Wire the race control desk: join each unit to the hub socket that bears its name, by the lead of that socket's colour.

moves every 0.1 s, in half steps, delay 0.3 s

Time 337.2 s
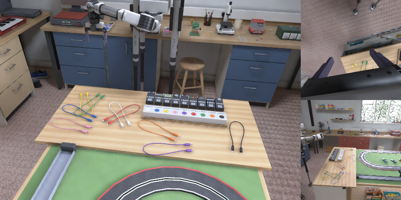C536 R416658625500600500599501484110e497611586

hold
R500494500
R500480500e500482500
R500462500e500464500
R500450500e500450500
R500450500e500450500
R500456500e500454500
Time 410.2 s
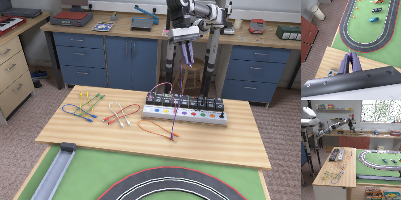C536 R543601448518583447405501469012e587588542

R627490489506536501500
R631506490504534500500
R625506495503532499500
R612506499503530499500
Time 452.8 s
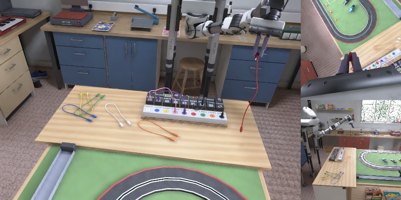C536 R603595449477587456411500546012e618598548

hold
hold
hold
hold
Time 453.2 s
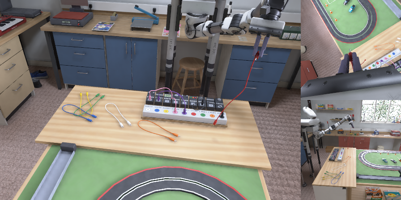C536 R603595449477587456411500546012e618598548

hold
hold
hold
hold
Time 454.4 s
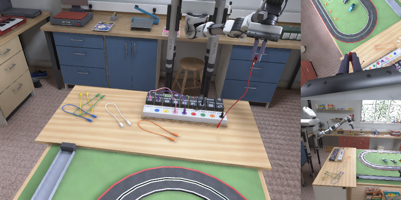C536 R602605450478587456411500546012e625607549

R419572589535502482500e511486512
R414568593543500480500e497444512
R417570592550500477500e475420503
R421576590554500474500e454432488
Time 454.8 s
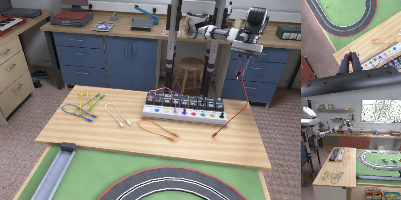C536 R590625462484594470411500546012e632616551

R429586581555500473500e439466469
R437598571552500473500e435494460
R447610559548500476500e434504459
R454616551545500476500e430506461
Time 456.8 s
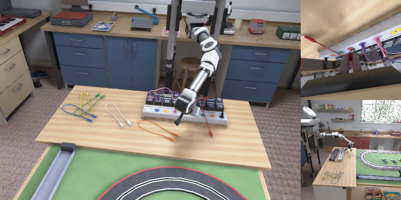C536 R562701496533570563411500546012e585628531

R509518512506500499500
R515526528
R522522540
R525514544
R522504537
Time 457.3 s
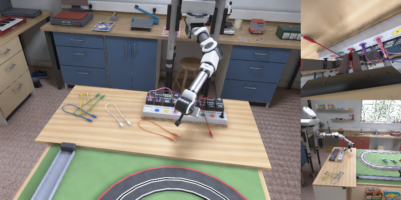C536 R563703497534568565411499546012e587630532

R512500522
hold
R500504500
R500508500
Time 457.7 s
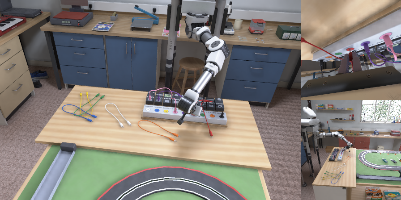C536 R567706505534568565412499547012e596626533

R500512500
R500512500
R500510500
hold
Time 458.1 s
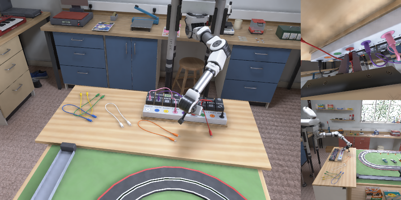C536 R567707506534568565411499546012e596627533

hold
hold
R500512500
R500522500
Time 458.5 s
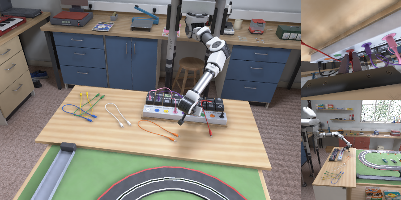C536 R567708506534568565411499546012e595628533

R500528500
R500526500
R500524500497500501500
hold
R500514500
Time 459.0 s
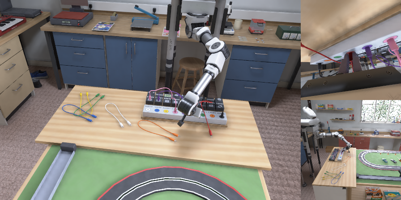C536 R567710506534567566411500546012e594630533

R500504500
R500500500
R500498500
hold
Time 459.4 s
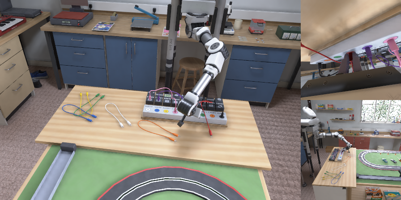C536 R567710506534567566411500546012e594630533

hold
R500498500500500500516
hold
hold
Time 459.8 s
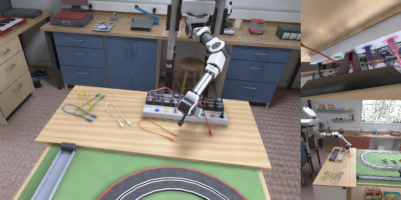C536 R567710506534568565411500546012e595629533

hold
hold
hold
R497492493499500502500
R493474484495500504500
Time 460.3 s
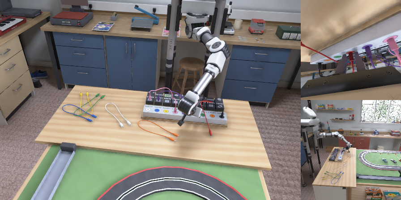C536 R567709506534568565411500546028e595629533

R491452473480494509500
R494434464459482517500
R505432458444468522500
R520446461437458522500
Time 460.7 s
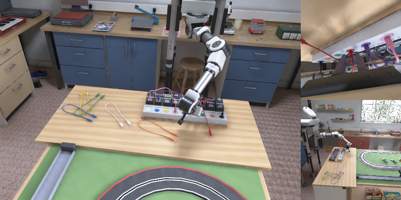C536 R566705503531572562411500545028e597625533

R535472463435452518500
R547496463433448513500e611450576
R554518458433448505500e597472572
R563540452432450500500e582498561
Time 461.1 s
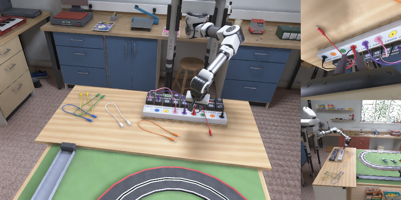C536 R569694495507595531402501520028e617607544

R564558450437458496500e558508543
R555574457445472494500e534518521
R537570467459486494500
R519556481477496495500
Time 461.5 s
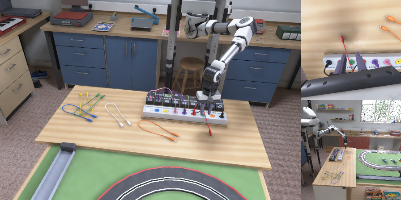C536 R581701486503599487401501486028e634605556

R508536491
hold
R501504498498500499500
hold
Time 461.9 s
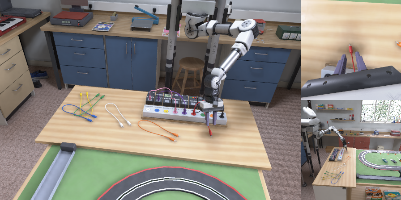C536 R586712481506595469402500480028e635609556

hold
hold
R501518491
R502536482
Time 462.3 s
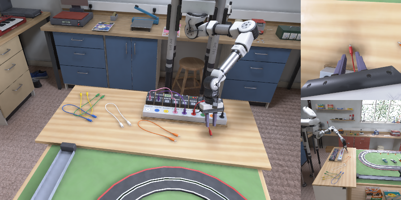C536 R586712481507594468402500480028e635609556

R502548482
R501542487
R500532496
R501522498
R500516500
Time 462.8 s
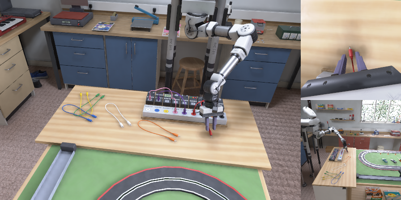C536 R587719478507595468402500480028e634615553

R500510500
R500506500
R500506500502500501472
hold
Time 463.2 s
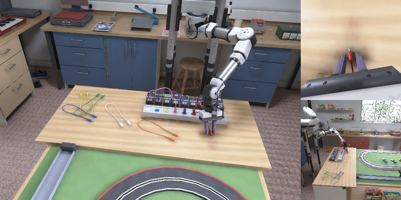C536 R587723478507594468402500480027e634618552

R500506500500500500500
hold
hold
hold
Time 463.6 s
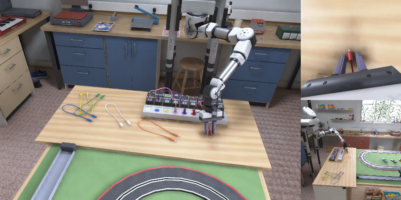C536 R586724478506595468402499480022e633618552

hold
hold
R503482502
R501454503503502499500
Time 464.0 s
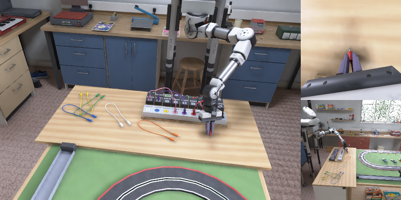C536 R586724478506594468402499480011e634618552

R483412504504510500500
R467388508511520502500
R445378508518534502500
R433386510525544501500
R418394515528550501500
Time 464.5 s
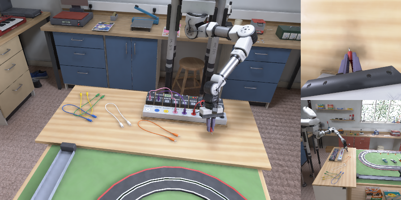C536 R585712479505595469401500484011e634609555

R411402522528554496500
R408408535529556495500e458502469
R409412547529558492500e455504467
R418418564528558489500e456510468
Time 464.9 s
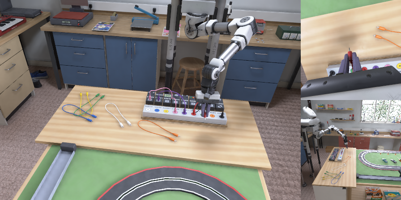C536 R570689481497599485401500515011e628601553

R430420579527560484500e453494473
R450430599527562479500
R474440611526566476500
R512458621524568473500
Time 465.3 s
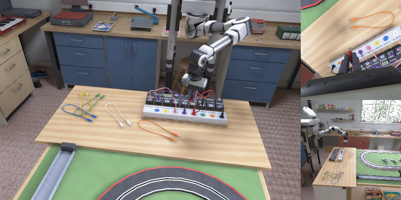C536 R553672492502600504415500553011e620602547

R548474619522572469500
R584492604519572465500
R606506583515570465500
R621524559509564466500
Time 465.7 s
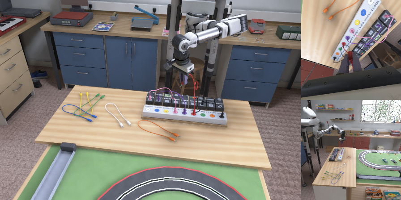C536 R551661514524596514448501585011e617594549

R627540539504560467500
R626558517499554471500
R618568503499548476500
R610578493498544477500
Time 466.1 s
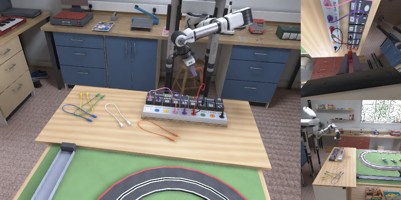C536 R572663530551586504493500600011e627590558

R604584487495542478500e548528530
R594592485493540481500e555560525
R584600486493536484500e551568520
R565604491495524490500e532564506
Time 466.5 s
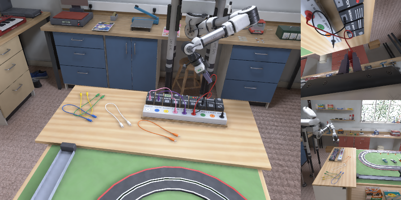C536 R595677530563576483526499596011e637594565

R546598494e518556494
R526576495498502499500e509548489
R514552497
R504526498
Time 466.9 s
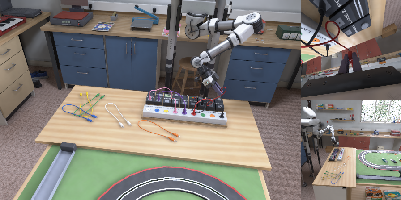C536 R611696527565568467546499589011e644606567

R500510500
hold
hold
hold
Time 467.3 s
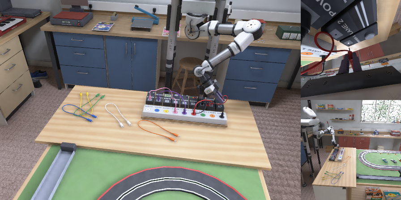C536 R613706527565568467546499589011e645611565

R501496498501516506500
R501494498505534510500e538478557
R499490497506558509500e557484590
R495488497502576504500e566490617
R492490495499586502500e568500644
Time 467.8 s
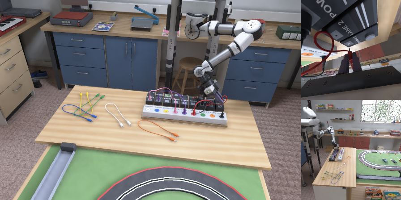C536 R613705526561570463552500586011e648609570

R490494496499588502500e565516668
R489500498500590500500e557538684
R489506503500590500500e537542676
R492510502500584500500e517528640
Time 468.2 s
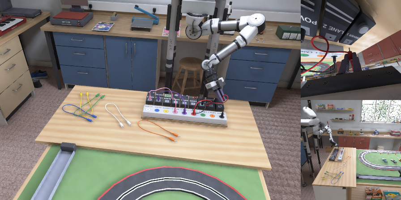C536 R612703526534572440587500549011e661609596

R492512502499574502500e501502585
R494510501499554502500e496490540
R496508502500536500500e498486515
R497504501500518500500e500492504
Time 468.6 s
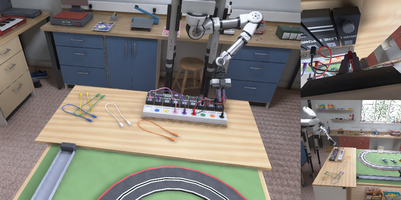C536 R610705526495572431600500492011e665614624

hold
hold
R500500500500500500500
hold
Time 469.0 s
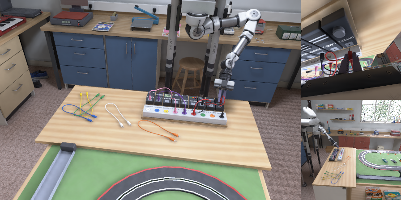C536 R609706526479572434595500470011e665612626

hold
R503506499
R504510500e503516507
R503512499e505522510
R502510501e504522509
R500510500e503522507
R500512500e503524507
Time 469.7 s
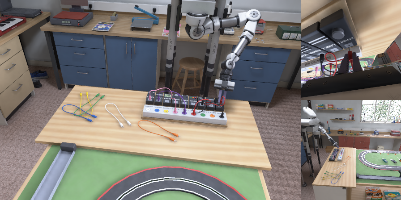C536 R610707526479572434595500470011e665615627

R500512500e502528508
R500512500e502526508
R500510500
hold
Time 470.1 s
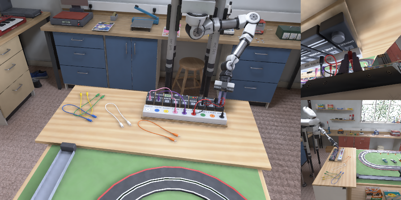C536 R610709526479572434595500470011e666619628

hold
hold
R500514500
R500524500e503532507
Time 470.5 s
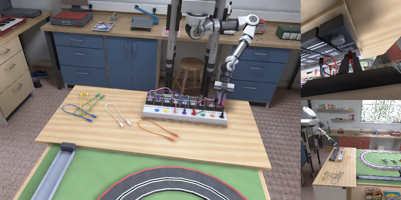C536 R610710526479572433595500470011e666621629

R500530500e504540509
R500532500e501540503
R500526500e502524501
R500524500
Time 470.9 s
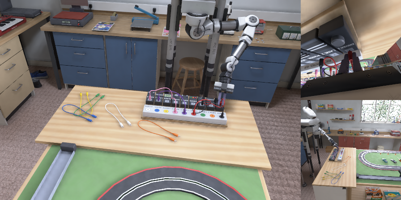C536 R610711526479571433595499470011e666626631

R500514500
R500504500e500498496
R500500500e500502500
Re501506503
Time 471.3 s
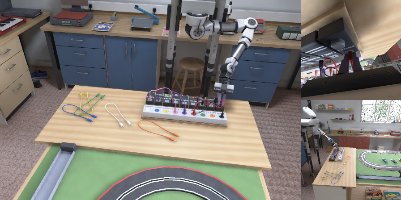C536 R610712526479570432595500470011e666627632

hold
hold
R499498502
hold
